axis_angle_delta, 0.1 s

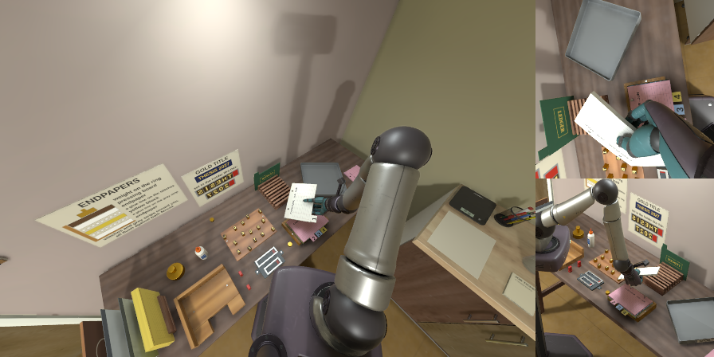R 504 84 201, 16 90 -40, 31 -43 -85, 2, tips 15 40 124, 22 57 125, 4 57 125, -13 55 121, -27 55 109. Base. Camera 16 171 975, 60 14 -79, 22 -97 0

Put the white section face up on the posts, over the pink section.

position: -2.3 -2.9 -3.1; rotation: 0.36 0.31 -0.88 18.7; gripper: 0.0; thumb: 0.0 2.1 -0.9; index: -0.1 -1.3 -0.5; middle: 0.0 -0.4 -0.2; ring: 0.1 -0.3 -0.1
base: 0.0 0.0 0.0
